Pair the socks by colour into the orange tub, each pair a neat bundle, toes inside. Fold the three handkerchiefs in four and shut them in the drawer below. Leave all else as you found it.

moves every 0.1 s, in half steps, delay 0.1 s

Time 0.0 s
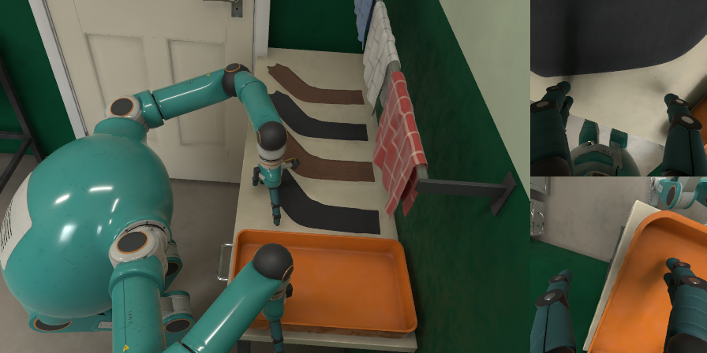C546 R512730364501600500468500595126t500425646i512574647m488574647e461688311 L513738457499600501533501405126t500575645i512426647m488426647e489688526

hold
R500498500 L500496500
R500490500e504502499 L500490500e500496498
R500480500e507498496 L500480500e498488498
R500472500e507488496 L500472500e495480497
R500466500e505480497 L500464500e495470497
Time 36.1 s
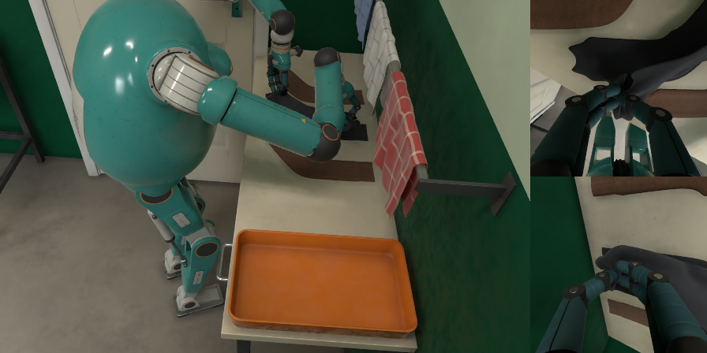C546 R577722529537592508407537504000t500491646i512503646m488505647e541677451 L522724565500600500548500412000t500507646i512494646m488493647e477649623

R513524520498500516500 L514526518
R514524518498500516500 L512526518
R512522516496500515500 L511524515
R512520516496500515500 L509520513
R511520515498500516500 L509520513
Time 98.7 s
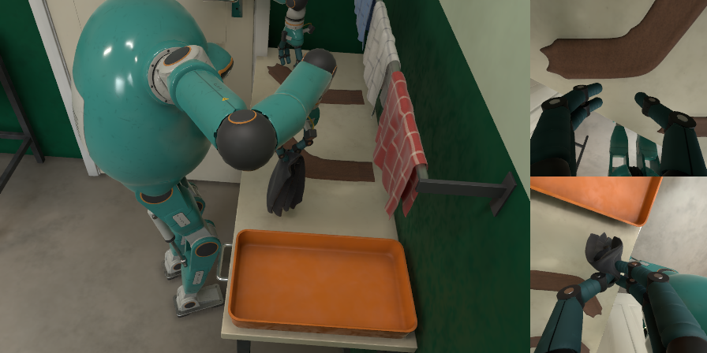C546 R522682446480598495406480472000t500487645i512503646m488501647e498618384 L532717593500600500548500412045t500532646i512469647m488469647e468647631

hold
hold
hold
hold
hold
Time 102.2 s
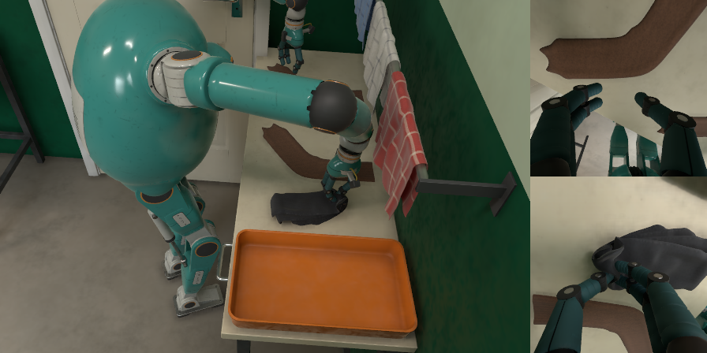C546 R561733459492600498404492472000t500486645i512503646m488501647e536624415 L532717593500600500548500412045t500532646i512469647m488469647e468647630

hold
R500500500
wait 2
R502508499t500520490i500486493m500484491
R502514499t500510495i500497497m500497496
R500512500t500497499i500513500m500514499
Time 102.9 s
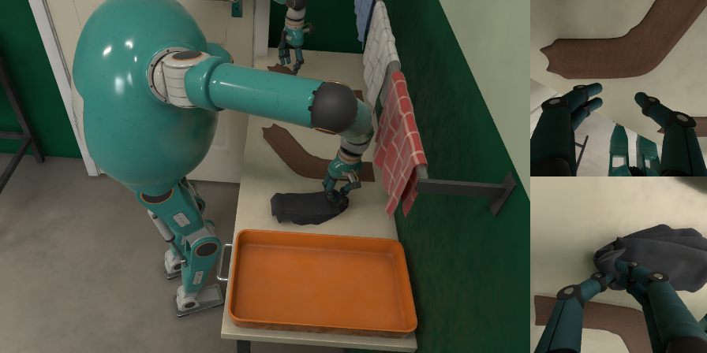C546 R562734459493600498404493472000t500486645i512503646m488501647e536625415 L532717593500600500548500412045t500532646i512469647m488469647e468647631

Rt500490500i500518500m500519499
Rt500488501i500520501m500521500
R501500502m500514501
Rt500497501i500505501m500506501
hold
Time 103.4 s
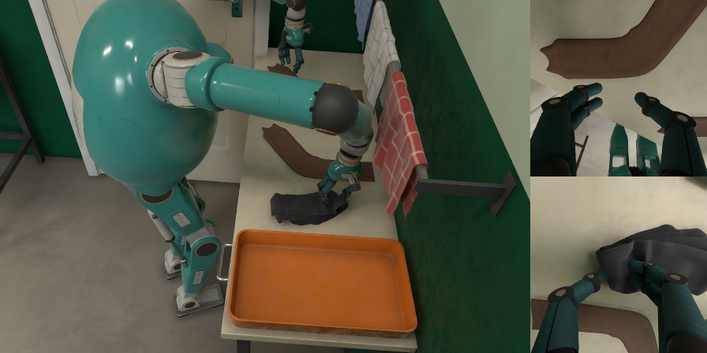C546 R562735460493600498404493472031t500476645i512524646m488523646e537626416 L532717593500600500548500412045t500532646i512469647m488469647e468647631

R502500499i500499500
Rm500499500
hold
hold
R500490500502500495500t500496499i500504500m500504500
R500476500505502487500t500493499i500507500m500508500e482488473 L502500499500502500500
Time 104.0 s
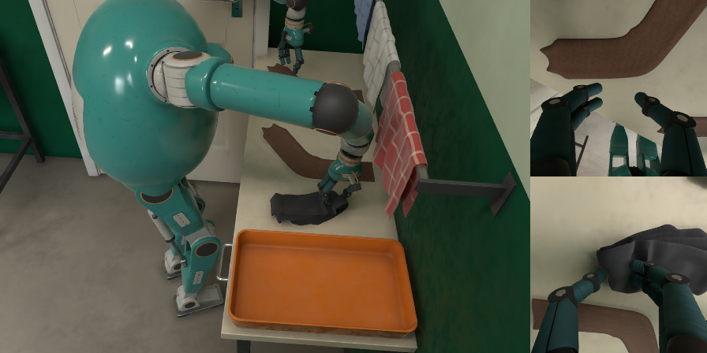C546 R562735460494600498404493472031t500475646i512523647m488523647e536625415 L532717593500600500548500412045t500532646i512469647m488469647e468647631

R500464500506506480500m500507500e471486458 L503500497500506500500
R501458502507508475500t500496500i500504500e465484454 L503500492500506500500
R503460503508508473500e465484460 L509498490500506500500
R502470504510510474500e468488466 L510500489500508500500
R502486506511514480500 L512504486500508500500
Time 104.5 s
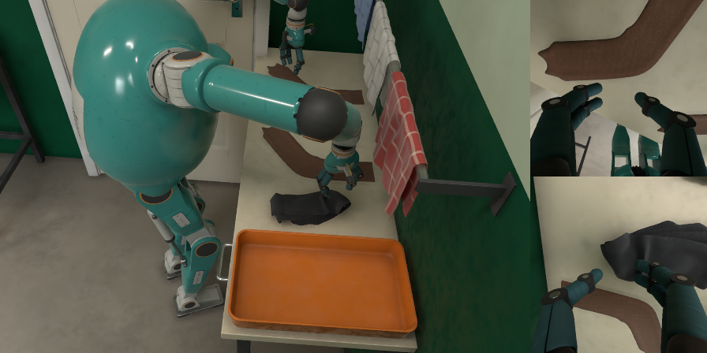C546 R563725460518598506404519479045t500468645i512530647m488530647e528621404 L534717591499600500542500409045t500532646i512469647m488469647e471647629

R508494509511518484500 L514500483501510497500
R512502517510522489500 L518502477500512500500
R516500526511524491500 L525502472500514500500
R516500532512526493500 L531504465500514500500
R517502540513526494500 L535504459500514500500
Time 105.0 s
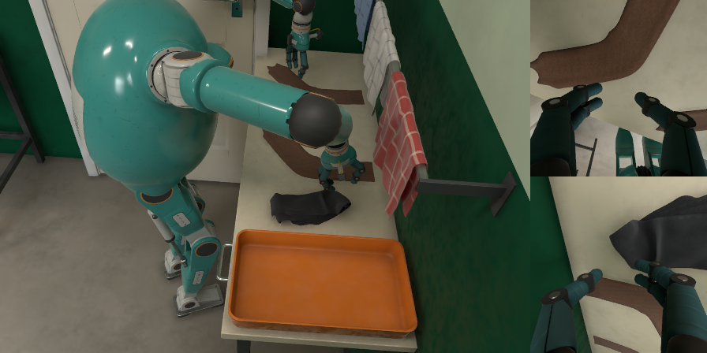C546 R567724466531594511405531503045t500468645i512530647m488531647e528623404 L540718584500600500532500405045t500532646i512469647m488469647e477648623

R523502547513526494500 L538504451500514500500
R526502554512526493500e532512538 L542506447500514500500
R529504562512526493500 L547508443500514500500
R530504565512524493500 L548508440501514497500
R529502562510522493500 L548506440501512497500
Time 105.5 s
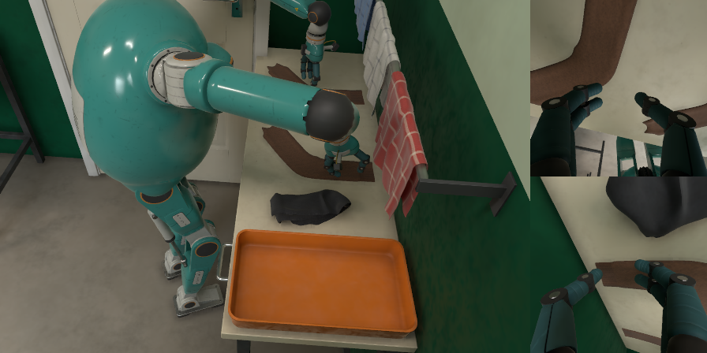C546 R574724480539591514410534527045t500468645i512530647m488531647e537628415 L550719571499600500520500402045t500532646i512469647m488469647e489650609

R526502556508520494500 L542508445500510500500
R519504544507516495500 L532506458500508500500
R514502531505510496500e515508529 L525504472499506498500
R507498517 L513502486
L502500495
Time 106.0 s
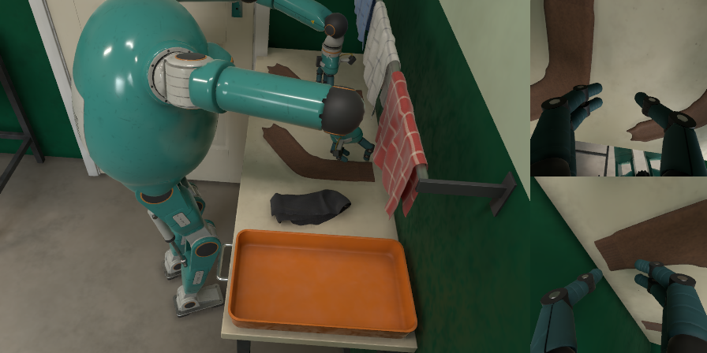C546 R579725492545588513417536542045t500468645i512530647m488531647e542632424 L560721559500600500512500401045t500532646i512469647m488469647e496652596

R500500500
hold
hold
hold
L501500502
hold
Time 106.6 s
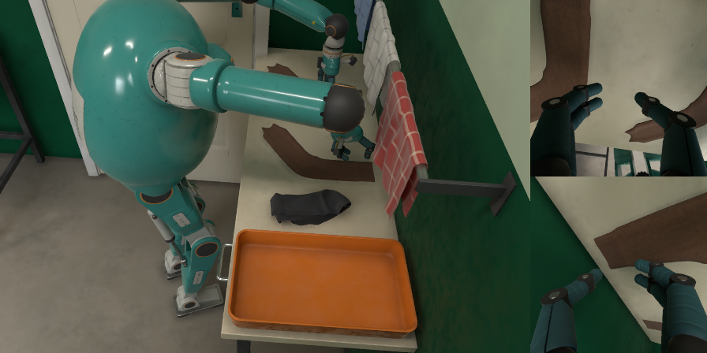C546 R579725493545588514417536542045t500468645i512530647m488531647e542632424 L560721559500600500512500401045t500532646i512469647m488469647e496652596

hold
hold
Re499510494
R501500502e495528483
Re491542475
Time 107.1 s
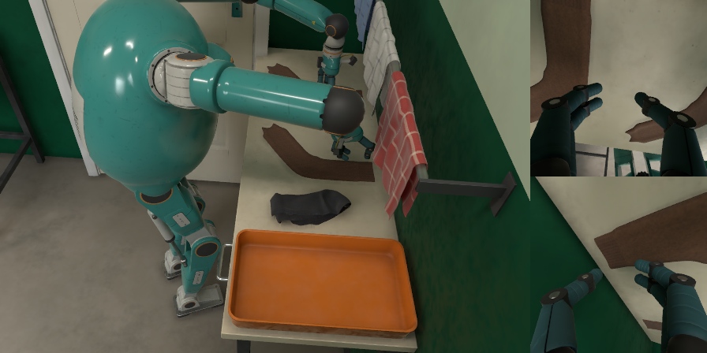C546 R579725493545588513417536542045t500468645i512530647m488531647e542635422 L560721559500600500512500401045t500532646i512469647m488469647e496652596

R500498500502502499500e491544474
Re490546478
R503498501e489546479
Re488546481
Re488550483
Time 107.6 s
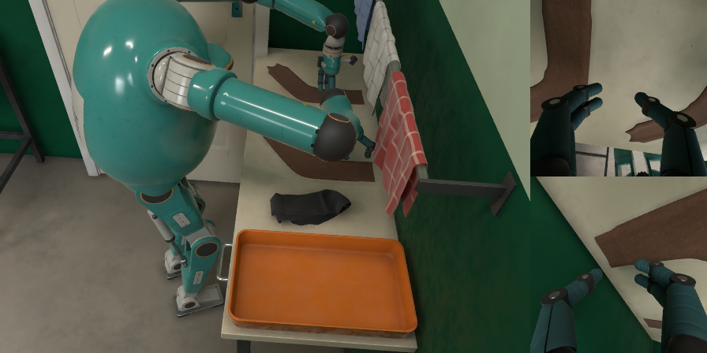C546 R580725493545588513417536543045t500468645i512530647m488531647e539647416 L560721559500600500512500401045t500532646i512469647m488469647e496652596

Re487550486 L500502500
Re486550487
R501500502e484552489
Re482554493
Re481556495
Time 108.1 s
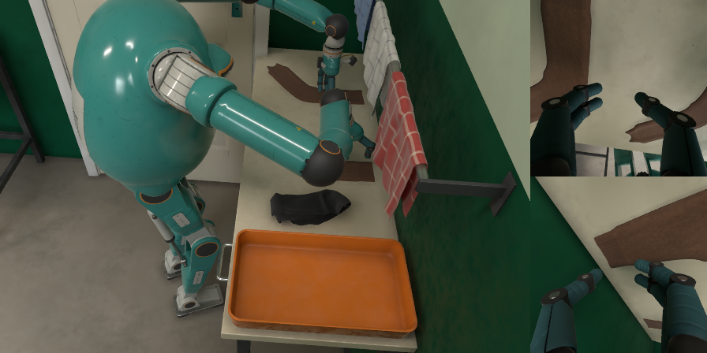C546 R579725493545588513417535543045t500468645i512530647m488531647e535661413 L560721559500600500512500401045t500532646i512469647m488469647e496652596

R500500500501500497500e479558496
R500502500e478560501
R503498501e476560506
Re478556510
hold
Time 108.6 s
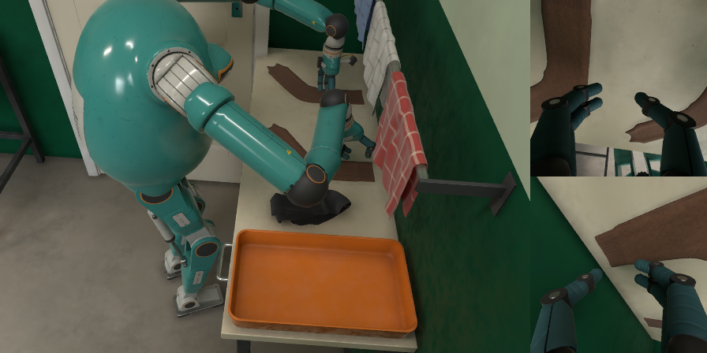C546 R579725493545588514417536543045t500468645i512530647m488531647e528677414 L560721559500600500512500401045t500532646i512469647m488469647e496652596

hold
hold
hold
hold
B501501503
B503504513
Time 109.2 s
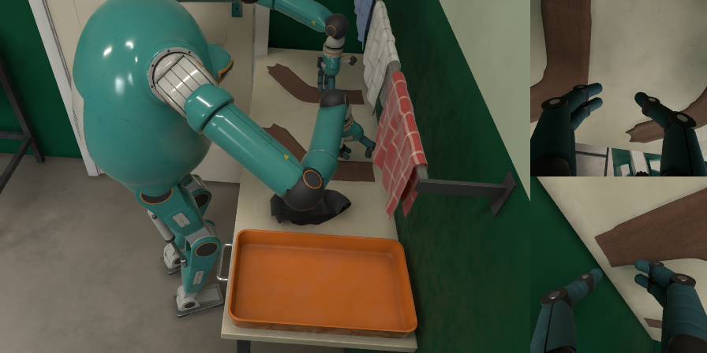C546 R580725493545588514417536542045t500468645i512530647m488531647e529678414 L560721560500600500512500401045t500532646i512469647m488469647e496652597

B507507529
B510511545
B513514557
B514516564
B515517565
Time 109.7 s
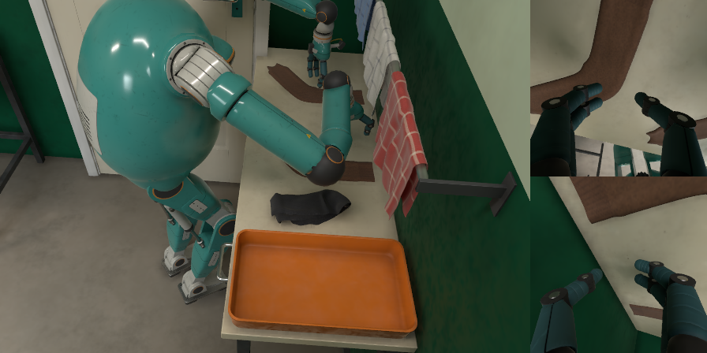C546 R583725527542588522411536527045t500468645i512530647m488531647e546678440 L551721589500600500530500404045t500532646i512469647m488469647e481652614

B514516562
B512514554
B509510542
B506506526
hold
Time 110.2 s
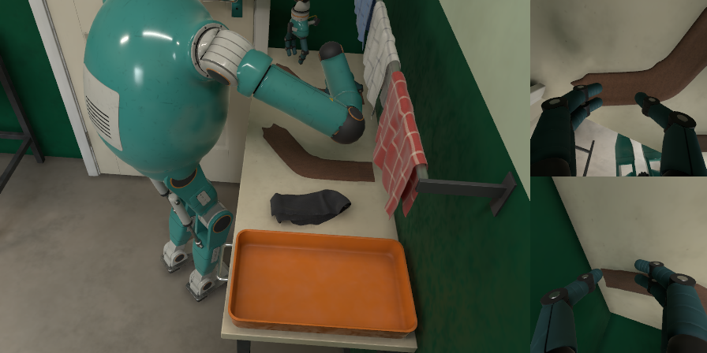C546 R579725562537588529407536510045t500468645i512530647m488531647e559678470 L537721617500600499547499411045t500532646i512469647m488469647e464652629

hold
hold
hold
hold
hold
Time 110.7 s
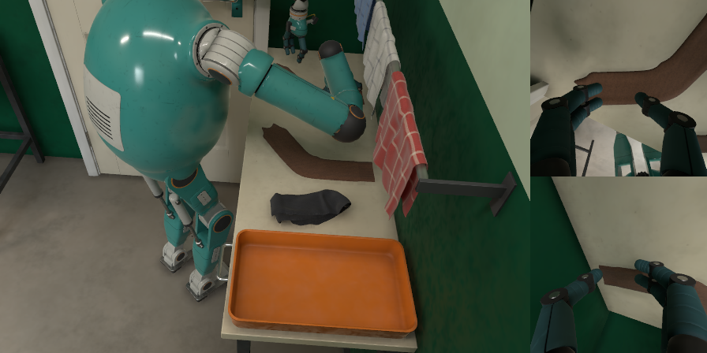C546 R579725561537588529407536510045t500468645i512530647m488531647e559678469 L537721617500600500546500411045t500532646i512469647m488469647e464652628

hold
hold
E510503
E535511
E568521
E596529
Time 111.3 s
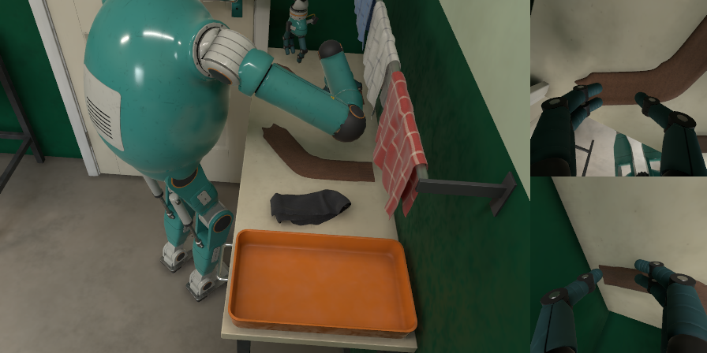C546 R579725561537588529407536510045t500468645i512530647m488531647e559678470 L537721617500600500546500411045t500532646i512469647m488469647e464652628

E608533
E601531
E575523
hold
hold
